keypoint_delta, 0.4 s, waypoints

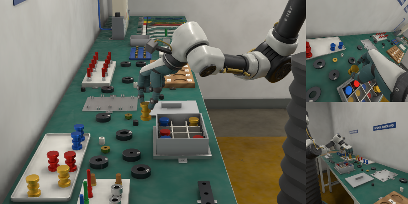R -19 409 1100, -19 98 -9, -59 -4 81, 14, tips 15 26 124, 16 66 125, 7 45 62, -10 43 56, -22 42 51. Base. Camera 551, 0 35 94, 100 0 0

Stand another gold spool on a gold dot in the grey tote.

R554513558489500515509501494t501510497i501489497m500500500r500500500l500500500 B500500500
